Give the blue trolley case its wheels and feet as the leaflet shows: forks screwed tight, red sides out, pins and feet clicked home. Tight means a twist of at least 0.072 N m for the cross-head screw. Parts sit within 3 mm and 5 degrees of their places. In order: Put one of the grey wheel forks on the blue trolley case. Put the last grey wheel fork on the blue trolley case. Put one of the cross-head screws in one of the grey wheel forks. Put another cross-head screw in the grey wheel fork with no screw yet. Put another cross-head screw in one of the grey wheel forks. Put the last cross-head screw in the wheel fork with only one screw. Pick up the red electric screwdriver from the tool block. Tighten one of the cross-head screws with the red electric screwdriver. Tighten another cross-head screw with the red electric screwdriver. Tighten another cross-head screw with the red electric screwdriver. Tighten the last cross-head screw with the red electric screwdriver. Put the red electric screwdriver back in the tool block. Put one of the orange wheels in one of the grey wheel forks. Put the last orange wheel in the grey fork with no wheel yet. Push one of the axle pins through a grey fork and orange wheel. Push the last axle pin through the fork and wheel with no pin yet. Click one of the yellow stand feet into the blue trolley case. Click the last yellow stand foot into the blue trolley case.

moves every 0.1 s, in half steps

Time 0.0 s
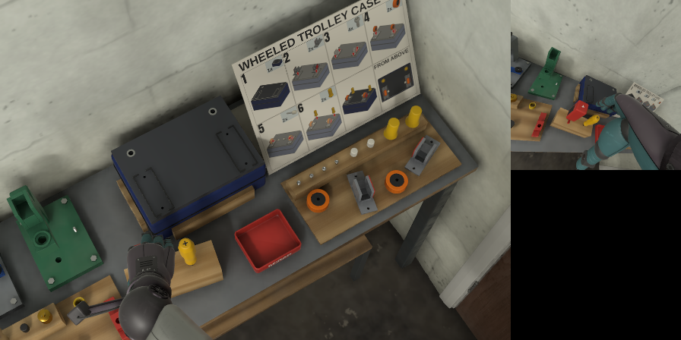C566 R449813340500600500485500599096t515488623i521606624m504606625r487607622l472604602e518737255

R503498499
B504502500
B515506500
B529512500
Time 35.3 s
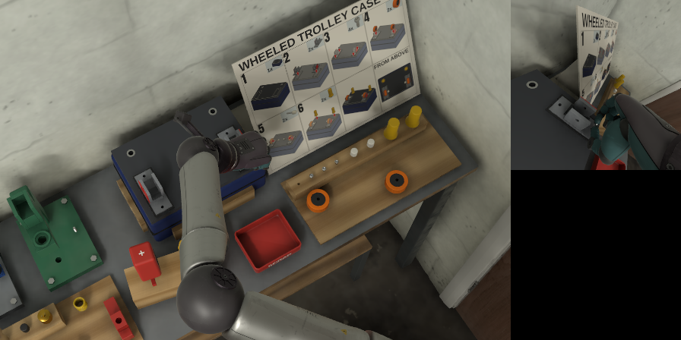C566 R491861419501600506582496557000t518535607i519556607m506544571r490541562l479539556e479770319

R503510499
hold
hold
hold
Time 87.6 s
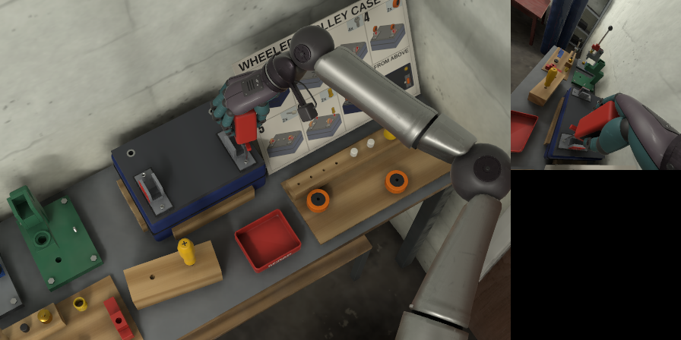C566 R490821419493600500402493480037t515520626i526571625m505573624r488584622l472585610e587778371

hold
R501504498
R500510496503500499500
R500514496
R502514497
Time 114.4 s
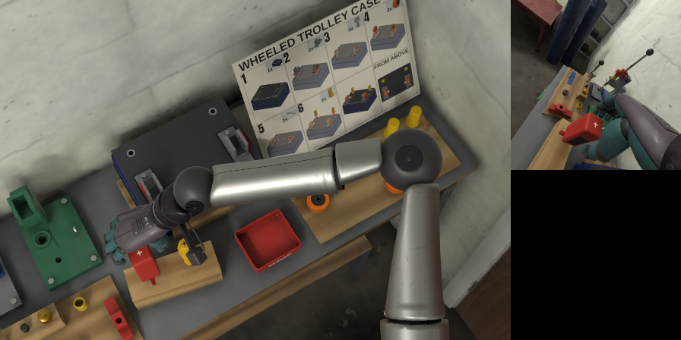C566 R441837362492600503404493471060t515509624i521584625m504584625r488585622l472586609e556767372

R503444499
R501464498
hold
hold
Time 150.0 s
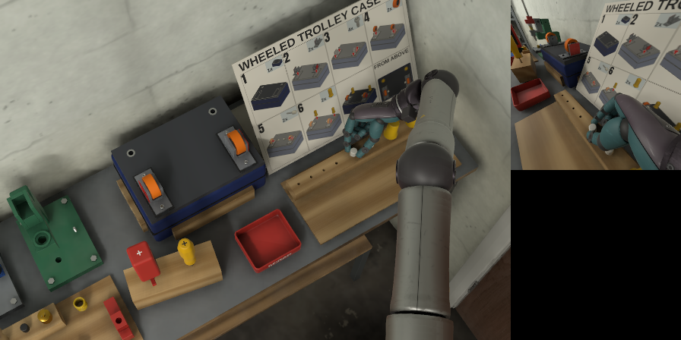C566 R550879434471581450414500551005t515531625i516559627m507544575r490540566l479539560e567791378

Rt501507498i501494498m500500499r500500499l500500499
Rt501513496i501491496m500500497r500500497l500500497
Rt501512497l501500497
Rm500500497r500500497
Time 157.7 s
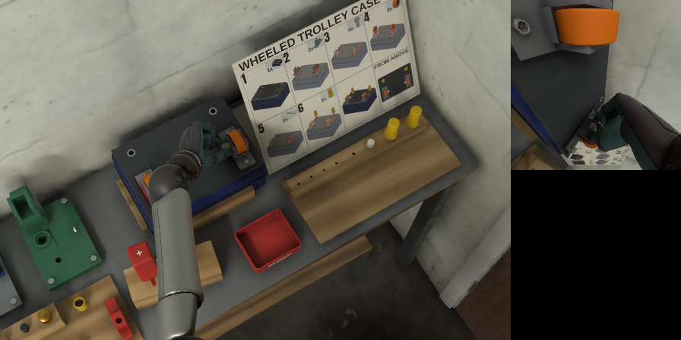C566 R478855424575558532449520583002t517534624i516558626m507545563r490543556l478542551e469800301

hold
hold
R500498496
hold
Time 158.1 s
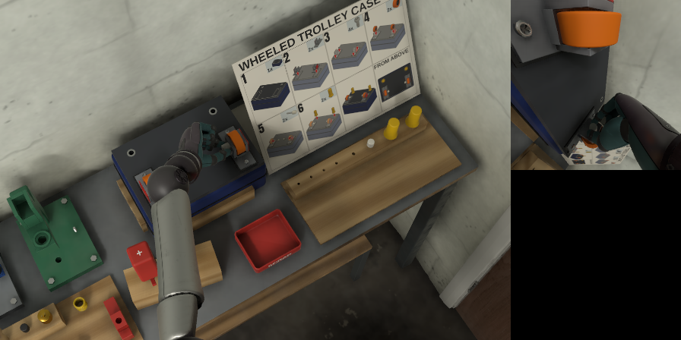C566 R478855424575558531449521584002t516534624i516558626m507545563r490543556l478542551e469801300

hold
Rt501515495i502485494
Rt501500500i500499500
Rt501498500i500502500
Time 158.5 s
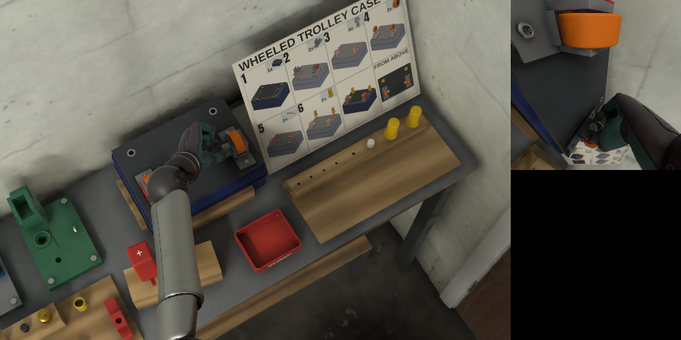C566 R478855424575558532449521584004t515533625i515560626m507545563r490543556l478542551e469801300

Rt501496500i500504500
Rt500492500i499508499m500500502r500499502l500499501
Ri499508499m500498506r500497504l501497503
Rt499496500i499505500m500499504r500499505l500499504
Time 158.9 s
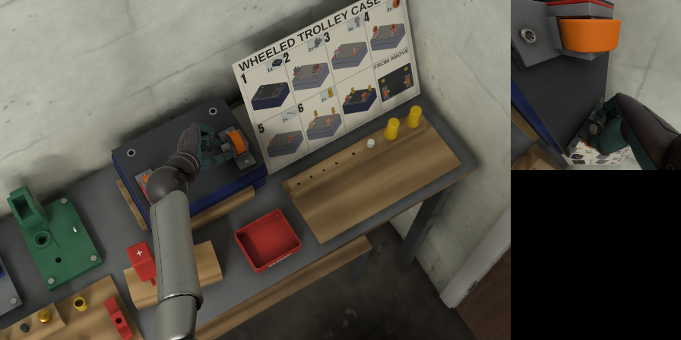C566 R477855423575558532449521584015t515526625i515567625m507544566r490541558l478540553e469801300

Ri500501500m499499507r500499503l500499503
Rm499501504r500501504l500501504
R503498499l501499505
Rm500500502r500501503l501499504
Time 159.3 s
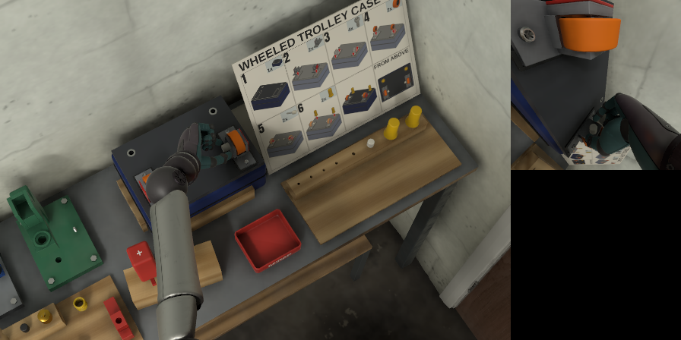C566 R478855423575558532449521584015t515526624i515568625m506544571r490542563l479540558e469801300

Rm500500502r500500502
hold
Rm500500502r500499501
R503486499
R504466497r500499501e498510495
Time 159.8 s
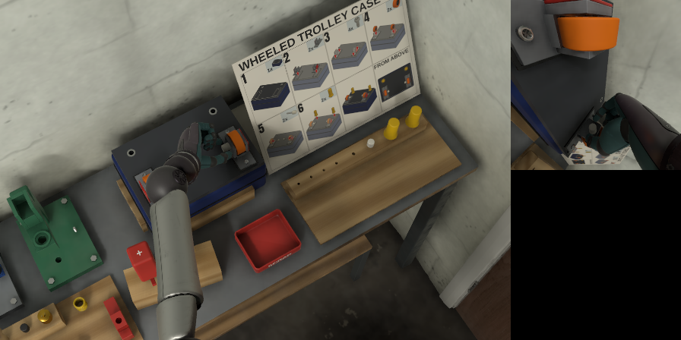C566 R478854424575558531449521584015t515526624i515568625m506544573r490541565l479539559e469801300

R512436500m500500501
R529414502502500501500r500499501
R555404508504500505500
R587414512504502505500
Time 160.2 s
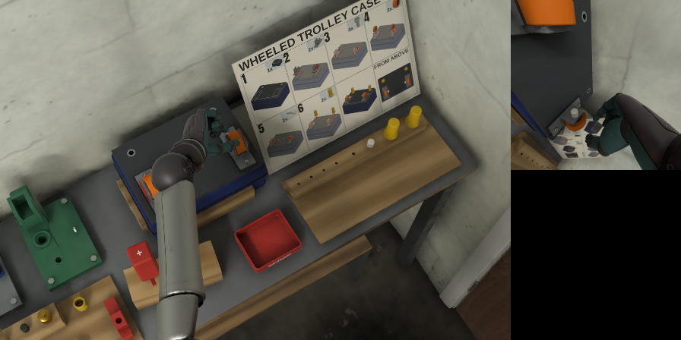C566 R483841425574559532449519584015t515526624i515568625m506544574r490540566l479539559e469796299

R612436517506502506500e510422510
R629462520507502504500e515422522
R637484522507502504500
R640502521507502504500
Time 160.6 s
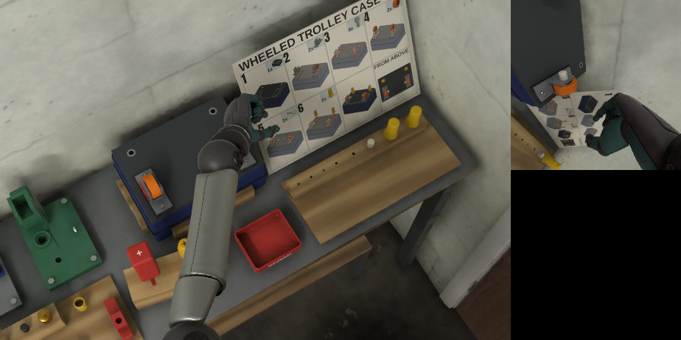C566 R505834428573559534449514585015t515526624i515568625m506544574r490540566l479539559e471782302

R637516522506502506500
R635530521506502506500e560386584
R633542520508502507500e593366608
R630550518509502505500e629360630
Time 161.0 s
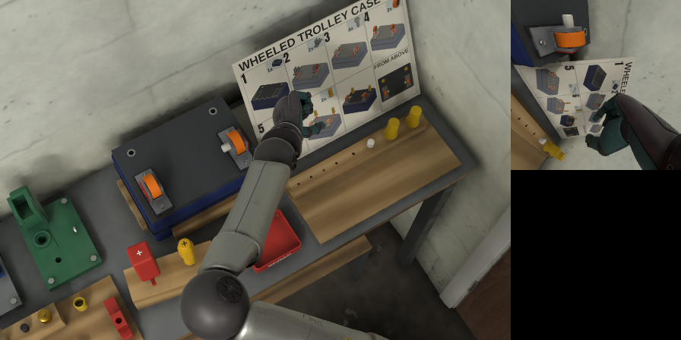C566 R528840432572561535450510586015t515526624i515568625m506544574r490540566l479539559e481763316

R624558517509500505500e649384639
R618562518509500505500
R605574518508500507500
R596586517508500507500e604510616
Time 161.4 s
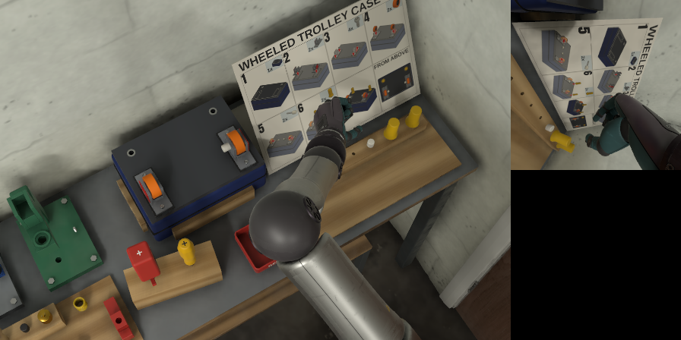C566 R548852436570561537451504587015t515526624i515568625m506544574r490540566l479539559e506748339

R582596514506500506500e576542605
R566602510504500505500e552562591
R545594505504500505500e533564571
R527574501
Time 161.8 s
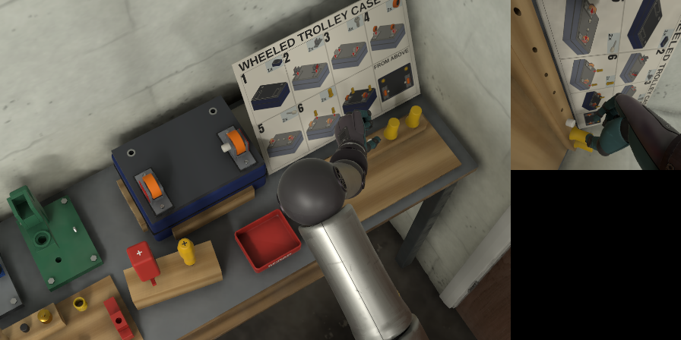C566 R558869438569561539451501587015t515526624i515568625m506544574r490540566l479539559e516757355

R513548498
hold
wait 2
R503500499
hold
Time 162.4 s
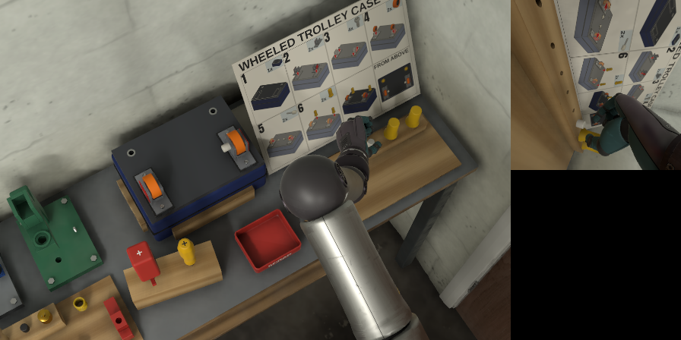C566 R559873438569561539451500587015t515526624i515568625m506544574r490540566l479539559e517761359

R501506498
R498520499499500502500
R498530499
R500530500
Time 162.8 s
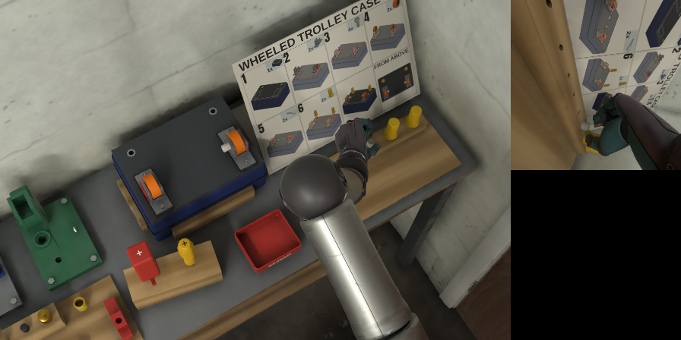C566 R559877438568562539451500587015t515526624i515568625m506544574r490540566l479539559e518763360

R501522498
R502512497
hold
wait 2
Rt500505500i500495500
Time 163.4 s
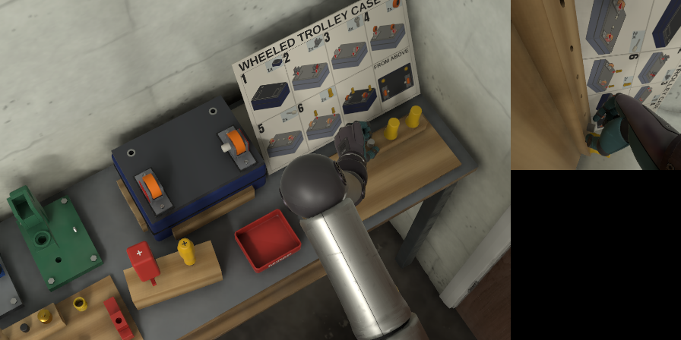C566 R559879438568562539451500587015t515526624i515568625m506544574r490540566l479539559e518766362

hold
Rt500505500i500495500
Rt500505500i501495500
Rt500504500i501495500
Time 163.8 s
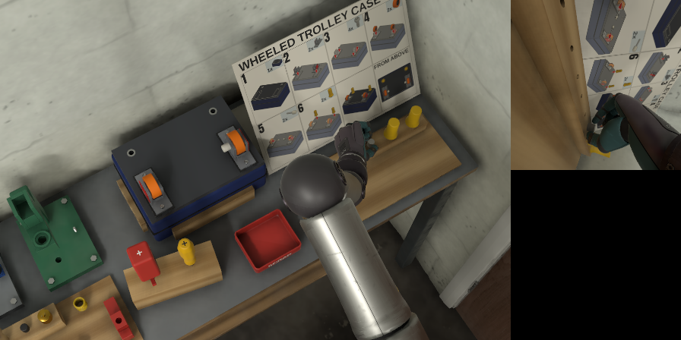C566 R559879438568562539451500587007t515531625i515562626m506544574r490540566l479539559e518766362

Rt500505500i501495500
Rt500501499i500498499
Rt500506498i500494498m500500499r500500499l500500499
Rt501509497i501491497m500500497r500500497l500500497
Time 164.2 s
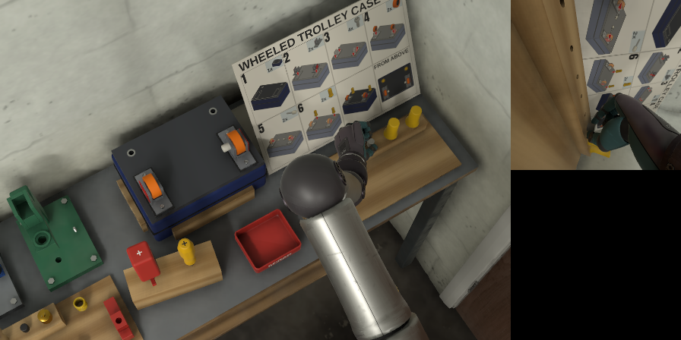C566 R559879438568562539451500587004t515533624i516560625m506544574r490540566l479539559e518766362

Rl501500497
Rm500500497r500500497
Rm500500497r500500497l501501498
Rm500500497l500500498
Rm500500497r500500497l500500498
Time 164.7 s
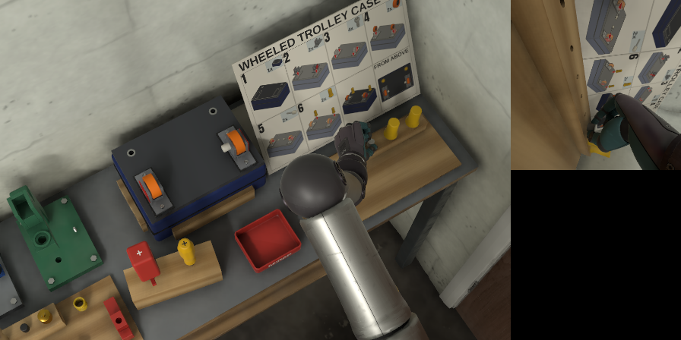C566 R559879438568562539451500587003t515533624i516559625m506544569r491540561l479539555e518766362

Rm500500497r500500497l500500498
hold
R503490499m500500497r500501498l500501498
R503472499e495482488
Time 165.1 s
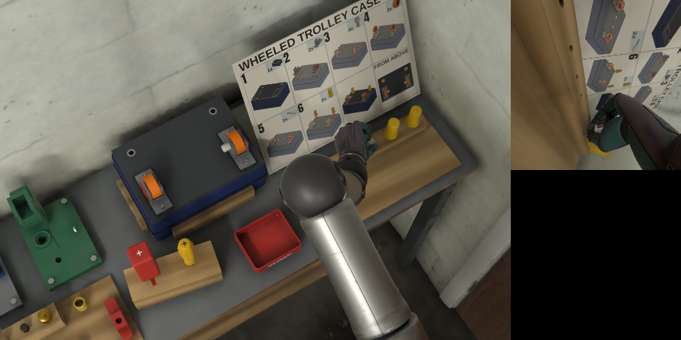C566 R559879438568562539451500587003t515533624i516559625m507544566r491540558l479540553e518766362

R503454499
R501444498m500500497r499501498l500501499
R497434498498500503500
R491422500494502510500
